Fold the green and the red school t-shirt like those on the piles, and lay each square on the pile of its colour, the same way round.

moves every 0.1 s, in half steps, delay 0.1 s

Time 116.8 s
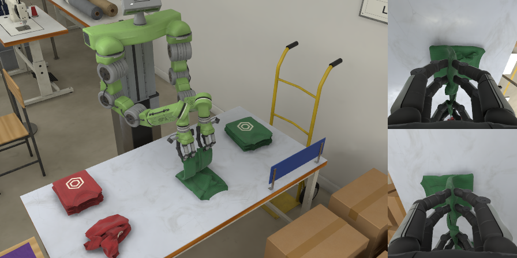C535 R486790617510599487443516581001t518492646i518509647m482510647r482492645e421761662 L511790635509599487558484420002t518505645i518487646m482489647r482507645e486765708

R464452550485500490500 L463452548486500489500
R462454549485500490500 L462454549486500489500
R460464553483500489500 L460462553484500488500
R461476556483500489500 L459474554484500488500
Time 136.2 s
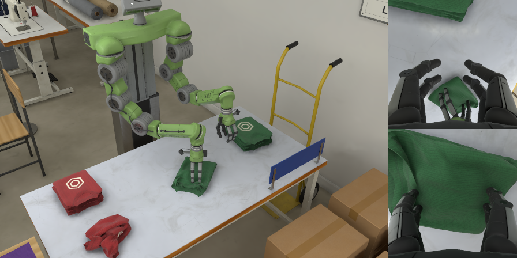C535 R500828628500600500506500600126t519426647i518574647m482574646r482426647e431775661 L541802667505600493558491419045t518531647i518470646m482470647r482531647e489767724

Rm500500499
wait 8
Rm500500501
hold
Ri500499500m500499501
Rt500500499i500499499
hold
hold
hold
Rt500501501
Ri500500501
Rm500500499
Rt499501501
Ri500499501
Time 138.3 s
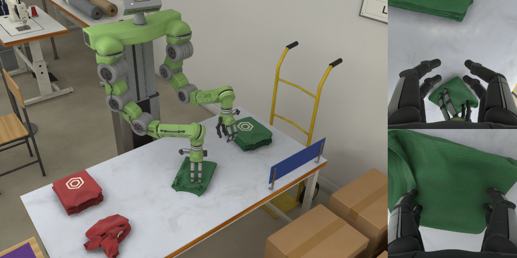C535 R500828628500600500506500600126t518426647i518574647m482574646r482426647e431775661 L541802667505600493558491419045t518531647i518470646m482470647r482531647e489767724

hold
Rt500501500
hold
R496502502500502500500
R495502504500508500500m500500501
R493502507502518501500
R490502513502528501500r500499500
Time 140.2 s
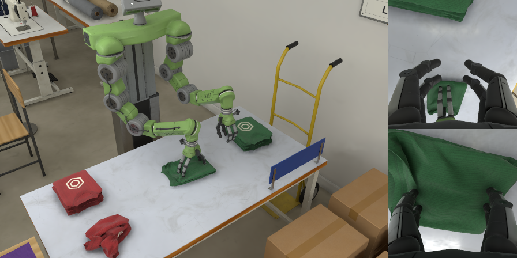C535 R493828638500600500579500561126t519426647i518574647m482574647r482426647e423780667 L541802667505600493558491419045t518531647i518470646m482470647r482531647e489767724

R488502516502536501500
R488502516500538500500t499500499
R488502516500538500500i500499499
R487502518500538500500m500499500
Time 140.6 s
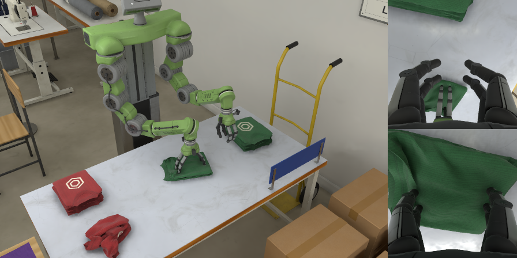C535 R492828641500600500591500541126t518426647i518574647m482574647r482426647e422781668 L541802667505600493558491419045t518531647i518470646m482470647r482531647e489767724

R488502516500538500500m500499499
R488502516500538500500
R488500516500538500500t501500501
R488502516500538500500r500500499
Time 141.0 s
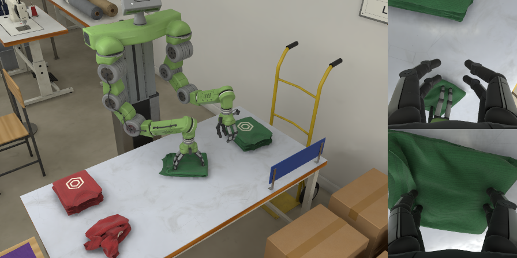C535 R489828644500600500599500512126t518426646i518574646m482574646r482426647e419783670 L541802667505600493558491419045t518531647i518470646m482470647r482531647e489767724

R488502516500538500500i500500501
R488502516500538500500m500500501
R488500516500538500500
R488502516500538500500
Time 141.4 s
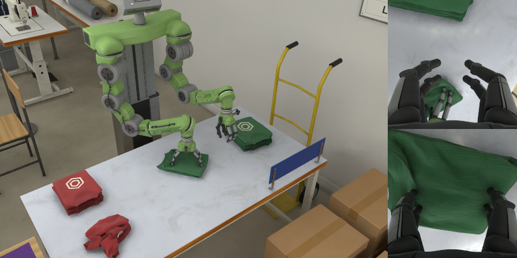C535 R487828647499600500599501485126t519426647i518575646m482575646r482426646e416784671 L541802667505600493558491419045t518531647i518470646m482470647r482531647e489767724

R486502515500538500500m500499501
R486502515500538500500t500501500
R488502516500538500500
R488502516500538500500r500499501
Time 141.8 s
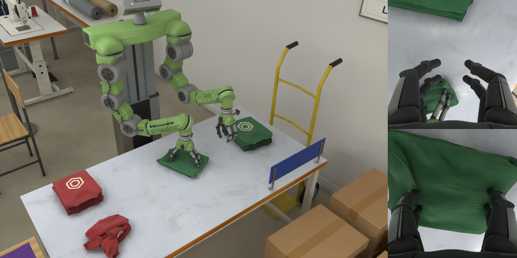C535 R485829650500600500591501459126t519426647i518575646m482575647r482426646e414785672 L541802667505600493558491419045t518531647i518470646m482470647r482531647e489767724

R488500516500538500500m500498501
R487502518500538500500i500498501
R488502516500536500500
R490502513500528500500t500499500r500501500
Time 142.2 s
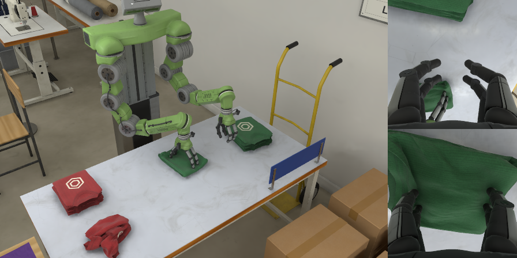C535 R483829653500600500579500439126t519426647i518574647m482574647r482425647e412785673 L541802667505600493558491419045t518531647i518470646m482470647r482531647e489767724

R492502509500520500500
R494502506500512500500m500499500
hold
Rt500501500
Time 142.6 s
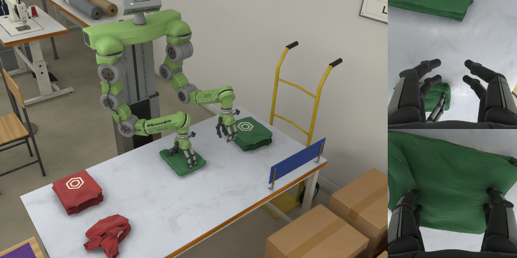C535 R482829654500600500571500430126t519426647i518574647m482574647r482426647e410786674 L541802667505600493558491419045t518531647i518470646m482470647r482531647e489767724

hold
Ri500499500
hold
Rr500500499
hold
hold
Rt499500500
hold
hold
Rt500501501r500500501
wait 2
Rr500501501
Rt501501500
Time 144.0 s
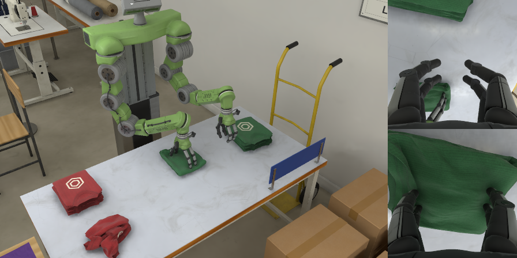C535 R482829654500600500571501430126t518427647i518574646m482574647r482426647e410786674 L541802667505600493558491419045t518531647i518470646m482470647r482531647e489767724

Rt501500500i500499501m500499500
R497500501t501501500i500497501m500498500r500502500 Lt500498500i500501500m500502500r500498500
R497486501500494500500t500507500i500492500m500493500r500507500 L497498501t500496499i500505499m500506499r500494499
R497466501500486500500t500512500i500488500m500487500r500512500 Lt500499500i500501500m500501500r500499500
R498454499498478499500i500489500m500488500r500511500 L494500499t500496499i500506499m500506499r500494499
R498456496500470500500t500508499i500489499m500489499r500510499 L492500497t500500501i500499500m500499500r500501500
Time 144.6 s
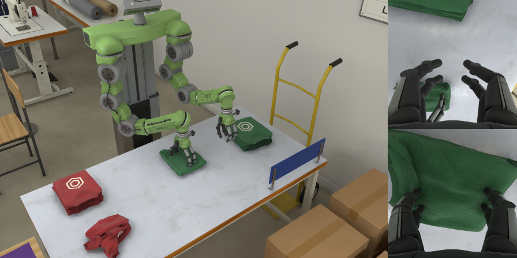C535 R482824654500600500576500435113t519436647i518564647m482564647r482436647e411784673 L541802667505600493558491419040t518528646i518472646m482473646r482527646e489767724

R497468493503464499500t500506500i500489500m500489500r500510500 L492500497503500499500
R497482493503464499500t500505500i500489500m500488500r500510500 L493500496503500502500i500498501
R497490493502464501500t500506500i500488500m500487500r500511500 L493500496503500502500
R498492492502464501500t500507500i500489500m500488500r500511500 L492502495503500502500
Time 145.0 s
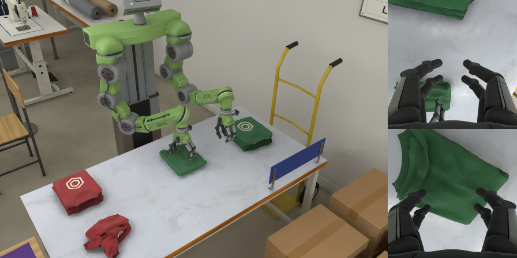C535 R482818653500600502590501456092t519443647i518551647m482550647r482447647e412781673 L540802666504600495558493419040t518528647i518472646m482473646r482528646e489766723

R497492489503464499500t500508500i500489500m500488500r500511500 L490502494
R497492489501464498500t500509500i500488500m500488500r500511500 L487502494502500501500
R496492488501464498500t500509500i500488500m500488500r500511500 L487502494503498502500
R496494488503464499500t500509500i500489500m500494500r500512500 L486504492
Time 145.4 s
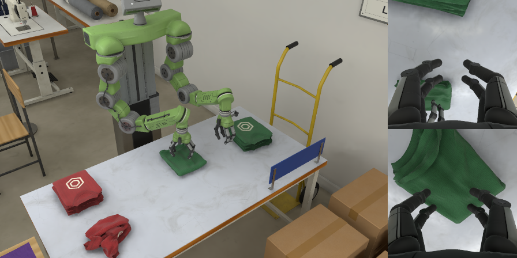C535 R482817651500600503598501481068t519454647i518538647m482536647r482461647e413779672 L538803665503600497558496419040t518528647i518472647m482472646r482528646e489766722

R497496486503464499500t500508500i500495500m500495500r500505500 L485504490503500502500
R498494485503464499500t500511500i500496500m500496500r500506500e502496497 L485504490e500490496
R498494485503464499500t500512500e505500496 L485504490503500502500e499488497
R499494483502464501500t500510498i500483496m500484496r500518496e505502496 L484506492e499492497
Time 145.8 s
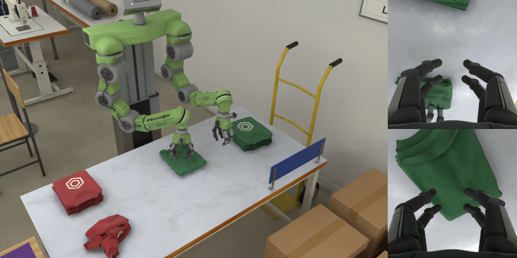C535 R481816648499600505600501508048t519465647i518530647m482529647r482469647e414778671 L535804662502600499558498419040t518528647i518472647m482472646r482528646e489764721

R498494485502464501500t500502500i500499500m500499500r500502500 L485506490501500503500
R498496485502464501500t500501500 L483506489502500504500
R498496485503464499500 L483506489
R498496485503464499500r500497500 L482506491503500502500
